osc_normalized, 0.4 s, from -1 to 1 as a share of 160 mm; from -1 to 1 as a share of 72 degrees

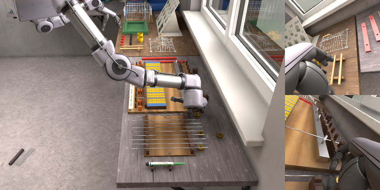R 514 -407 3, 10 22 -97, 83 52 20, 4, tips 15 33 108, 22 60 110, 5 44 74, -11 40 66, -27 38 59. L 487 386 190, 0 0 -100, -100 0 0, 96, tips 15 12 123, 26 -105 124, 5 -106 125, -16 -106 122, -40 -102 103. Base. Camera -185 -1173 743, 42 73 -53, 86 -50 -1

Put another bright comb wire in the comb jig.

[-0.002, 0.001, -0.051, 0.000, 0.000, 0.000, 0.92, 0.000, 0.000, 0.000, 0.000, 0.000, 0.000, 0.000, 0.000, 0.000, 0.000, 0.000, 0.000, 0.000, 0.000, 0.000, 0.000, 0.000, 0.000, 0.000, 0.000, 0.000, -1.00, 0.000, 0.000, 0.000, 0.000, 0.000, 0.000, 0.000, 0.000, 0.000, 0.000, 0.000, 0.000, 0.000, 0.000, 0.000, 0.000, 0.000, 0.000]
